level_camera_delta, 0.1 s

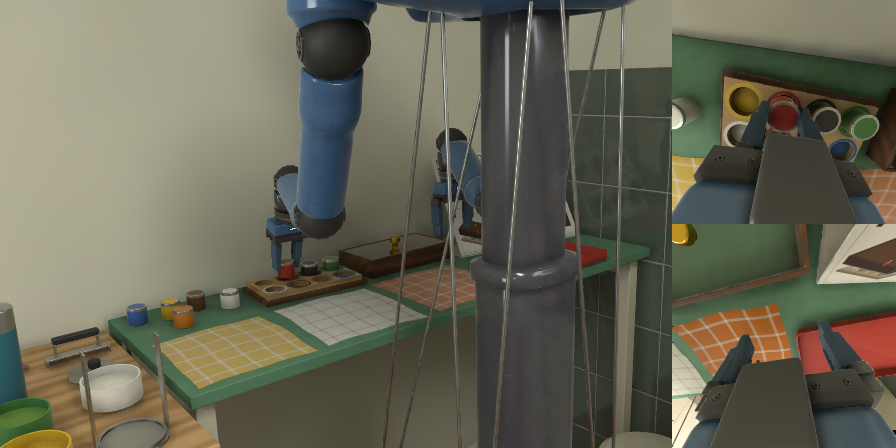R 286 427 1761, 0 100 1, 84 0 55, 94. L -153 471 1651, -13 97 22, 86 0 51, 43. Base. Camera 537, -1 22 97, 100 6 0

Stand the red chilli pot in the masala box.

L500501500500500500495 B500500500
